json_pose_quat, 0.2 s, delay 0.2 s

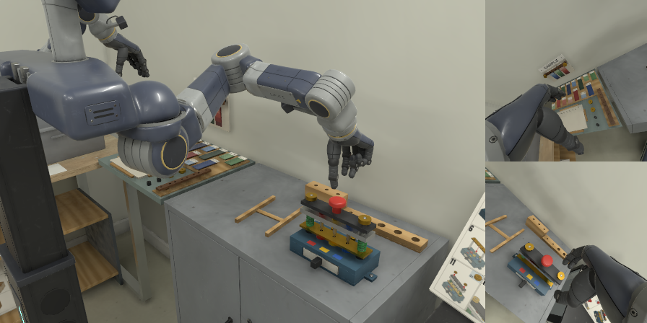R 427 -391 1171, 0 0 -100, 98 18 0, 54, tips 15 12 124, 24 81 125, 6 81 125, -10 40 66, -21 39 60. L 323 329 1303, 0 -1 -100, -97 -26 0, 96, tips 15 12 123, 21 -106 124, 4 -106 125, -13 -107 122, -28 -104 102. Base. Camera -254 -840 1555, 60 69 -40, 74 -67 -2
{"right": {"position": [0.427, -0.391, 1.171], "rotation": [0.002, 0.640, 0.768, -0.002], "gripper": 0.054, "thumb": [0.015, 0.012, 0.124], "index": [0.024, 0.081, 0.125], "middle": [0.006, 0.081, 0.125], "ring": [-0.010, 0.040, 0.066], "little": [-0.021, 0.039, 0.060]}, "left": {"position": [0.323, 0.329, 1.303], "rotation": [0.003, 0.794, -0.608, 0.001], "gripper": 0.096, "thumb": [0.015, 0.012, 0.123], "index": [0.021, -0.106, 0.124], "middle": [0.004, -0.106, 0.125], "ring": [-0.013, -0.107, 0.122], "little": [-0.028, -0.104, 0.102]}, "base": [0.000, 0.000, 0.000]}

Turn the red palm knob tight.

{"right": {"position": [0.425, -0.392, 1.171], "rotation": [0.001, 0.637, 0.771, -0.001], "gripper": 0.055, "thumb": [0.014, 0.012, 0.124], "index": [0.024, 0.082, 0.125], "middle": [0.006, 0.082, 0.125]}, "left": {"position": [0.322, 0.330, 1.303]}}
